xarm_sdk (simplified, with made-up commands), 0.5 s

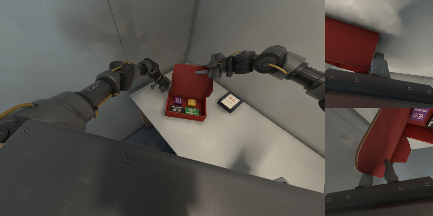R 643 -65 299, 35 74 -57, -82 -6 -58, 27. L 651 67 48, -2 -67 -74, 99 7 -9, 0. Base. Camera 114 16 705, 50 12 -86, 23 -97 0
right.set_servo_cartesian([642.6, -64.9, 298.8, -134.7, 35.9, -55.2])
right.set_gripper_position(205)
left.set_servo_cartesian([650.7, 67.2, 48.1, -173.2, 41.6, 98.5])
left.set_gripper_position(0)
base.move(0.0, 0.0, 0.0)

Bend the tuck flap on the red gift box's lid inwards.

right.set_servo_cartesian([629.6, -66.1, 292.1, -128.8, 32.6, -51.7])
right.set_gripper_position(4)
left.set_servo_cartesian([651.1, 68.3, 47.3, -173.2, 41.6, 98.6])
base.move(-0.1, 0.0, 0.0)
